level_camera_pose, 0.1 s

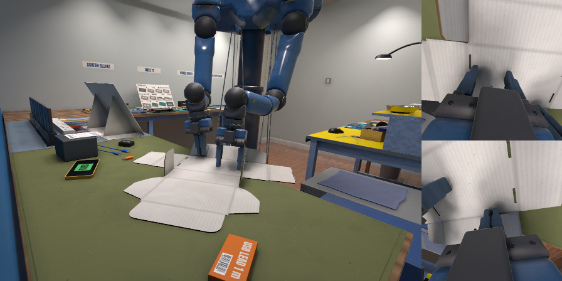R -24 244 833, 16 98 -10, -93 18 31, 7. L 72 255 723, -6 98 -17, -95 0 31, 62. Base. Camera 272, 1 23 97, 100 -4 0
R494561458516598490407518531007 L518564431494598483405500531062 B500500500

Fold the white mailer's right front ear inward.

R494561459516598491407518531047 L518566431494598483405499531062
